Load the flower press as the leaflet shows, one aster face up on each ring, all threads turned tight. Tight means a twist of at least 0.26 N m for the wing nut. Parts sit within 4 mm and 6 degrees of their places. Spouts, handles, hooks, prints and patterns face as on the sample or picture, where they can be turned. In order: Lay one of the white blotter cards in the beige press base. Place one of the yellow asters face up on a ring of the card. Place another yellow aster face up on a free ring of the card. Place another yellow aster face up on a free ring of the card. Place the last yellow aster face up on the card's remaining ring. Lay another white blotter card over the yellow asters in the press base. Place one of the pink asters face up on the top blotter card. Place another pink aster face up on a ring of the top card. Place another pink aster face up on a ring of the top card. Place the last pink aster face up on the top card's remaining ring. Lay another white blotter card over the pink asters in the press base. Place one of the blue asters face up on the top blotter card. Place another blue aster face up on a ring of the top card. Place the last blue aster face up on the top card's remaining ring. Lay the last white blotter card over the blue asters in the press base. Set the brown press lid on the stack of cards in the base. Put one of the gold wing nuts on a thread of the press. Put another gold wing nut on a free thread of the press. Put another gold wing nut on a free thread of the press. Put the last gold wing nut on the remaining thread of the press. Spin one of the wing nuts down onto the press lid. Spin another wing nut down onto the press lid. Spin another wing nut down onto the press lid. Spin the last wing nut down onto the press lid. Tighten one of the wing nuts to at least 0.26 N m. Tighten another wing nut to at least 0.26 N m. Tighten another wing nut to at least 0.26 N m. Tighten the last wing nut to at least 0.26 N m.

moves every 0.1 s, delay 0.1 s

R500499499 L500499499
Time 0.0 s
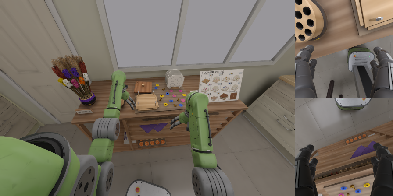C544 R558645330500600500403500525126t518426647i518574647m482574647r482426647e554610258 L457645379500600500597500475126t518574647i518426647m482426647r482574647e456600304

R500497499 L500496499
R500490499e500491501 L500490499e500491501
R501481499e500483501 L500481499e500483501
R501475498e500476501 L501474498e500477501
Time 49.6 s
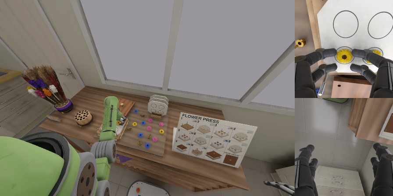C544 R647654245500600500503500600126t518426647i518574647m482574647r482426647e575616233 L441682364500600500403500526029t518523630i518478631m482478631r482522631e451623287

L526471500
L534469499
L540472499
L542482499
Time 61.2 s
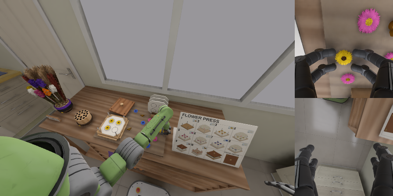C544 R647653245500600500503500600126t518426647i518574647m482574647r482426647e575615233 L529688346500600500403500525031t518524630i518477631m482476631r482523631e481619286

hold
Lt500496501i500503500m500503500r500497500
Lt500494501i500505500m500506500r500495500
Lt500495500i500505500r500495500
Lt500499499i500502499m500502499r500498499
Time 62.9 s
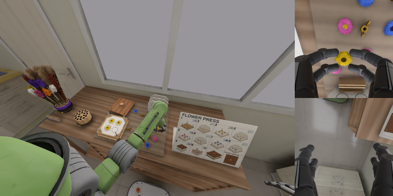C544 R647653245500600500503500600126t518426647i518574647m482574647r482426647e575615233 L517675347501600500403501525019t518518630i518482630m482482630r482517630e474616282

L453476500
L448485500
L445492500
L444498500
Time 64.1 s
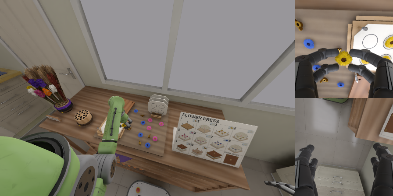C544 R647653245500600500503500600126t518426647i518574647m482574647r482426647e575615234 L454667348501600500403501526019t518518630i518482630m482482630r482517630e455616272

L461517500
L472513500
L482508500
L491504500
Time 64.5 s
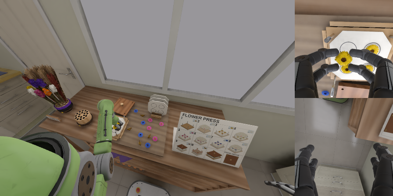C544 R647653245500600500503500600126t518426647i518574647m482574647r482426647e575615233 L438675348501600500403501525019t518518630i518482630m482482630r482517630e452620273

hold
hold
hold
hold
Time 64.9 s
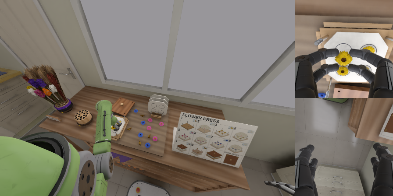C544 R647653245500600500503500600126t518426647i518574647m482574647r482426647e575615234 L435676348500600500403500525019t518518630i518482630m482482630r482517630e452621273

hold
L500499498
hold
hold
hold
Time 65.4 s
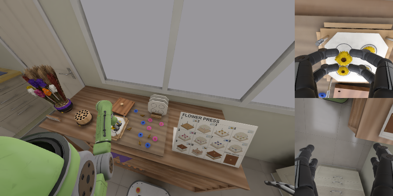C544 R647653245500600500503500600126t518426647i518574647m482574647r482426647e575615234 L436676348500600500403500525019t518518630i518482630m482482630r482517630e452621273

L499502499
L499505499
L499509499
L500512500
L500513499
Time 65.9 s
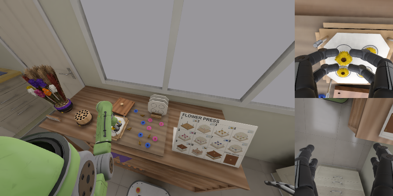C544 R647653245500600500503500600126t518426647i518574647m482574647r482426647e575615234 L435678348500600500403500526019t518518630i518482630m482482630r482517630e452621273

L500512499
L499509499
L499505499t500503500i500497500m500497500r500503500
Lt500504500i500496500m500496500r500504500
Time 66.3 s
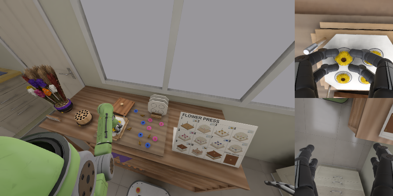C544 R647653245500600500503500600126t518426647i518574647m482574647r482426647e575615234 L436682348500600500403500526019t518518630i518482630m482482630r482517630e452623273

Lr500504500
L500500499
hold
hold
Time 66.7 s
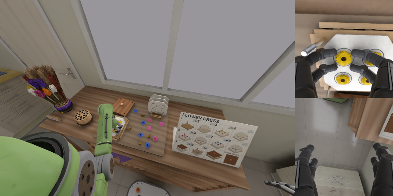C544 R647653245500600500503500600126t518426647i518574647m482574647r482426647e575615234 L436683348500600500403500525026t518521630i518479631m482479631r482521630e452624272

hold
L499495500
L499489501
L500479503
L502470507
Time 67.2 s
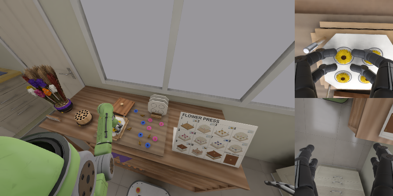C544 R647653245500600500503500600126t518426647i518574647m482574647r482426647e575615234 L436681348500600500403500525027t518522630i518479631m482478631r482522631e452623273

L502463511
L503462512
L502471509e498489514
L501481506e499495510
